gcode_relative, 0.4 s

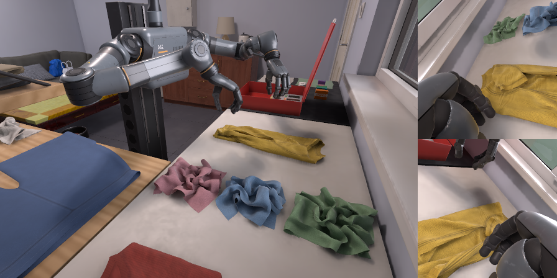R 486 -128 909, 0 1 -100, 84 54 1, 31, tips 17 24 123, 26 71 125, 6 71 125, -15 71 121. L 583 107 922, -1 -1 -100, -82 57 0, 31, tips 17 -23 124, 26 -70 124, 6 -71 125, -15 -71 121. Base. Camera 854 -830 1199, -47 75 -47, 85 53 0

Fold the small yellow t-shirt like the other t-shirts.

T1 G91 G1 X-4.6 Y-15.3 Z-0.3 A0.1 B-0.1 C-1.8 S30.6
T2 G91 G1 X3.0 Y-18.8 Z-0.1 A-0.4 B0.1 C-1.8 S30.8
M100 (base) 0.0 0.0 1.0
